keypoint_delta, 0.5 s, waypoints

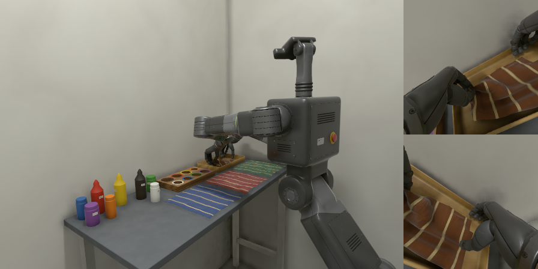R 162 411 1634, -5 100 -6, -79 -1 61, 69, tips 15 5 125, 22 89 125, 4 89 125, -12 89 122, -27 87 110. L 64 408 1487, 6 98 21, 79 9 -61, 0, tips 16 -46 121, 16 -59 126, 4 -54 123, -13 -51 122, -28 -53 110. Base. Camera 448, 0 16 99, 100 3 0

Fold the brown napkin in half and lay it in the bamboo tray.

R500514500t500501500i500499500m500500500r500499500l499504498 L500500500504500497496500503t503477487i503521492m501505497r500499500l500500500 B500500500
